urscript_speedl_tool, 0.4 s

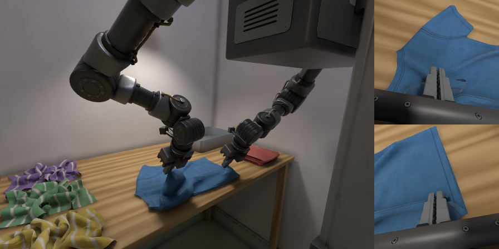R 175 338 759, -28 84 46, 86 0 52, 3. L -66 305 625, -35 82 44, 78 0 62, 3. Base. Camera 391, 0 21 98, 100 -2 0

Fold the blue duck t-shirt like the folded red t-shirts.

speedl(in_tool([-0.006, 0.004, 0.034, -0.07, -0.01, 0.10]), a=5) # right
rq_move(252) # right
speedl(in_tool([-0.001, 0.005, 0.085, -0.02, -0.07, 0.00]), a=5) # left
rq_move(254) # left
set_base([0.000, 0.000, 0.000])
